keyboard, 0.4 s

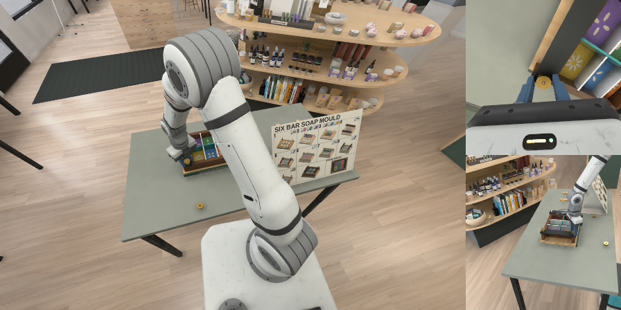R -208 651 450, 0 100 0, 67 0 75, 34. Base. Camera 1563, 0 80 60, 100 0 0

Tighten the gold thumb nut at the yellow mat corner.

> d1 w1 q48
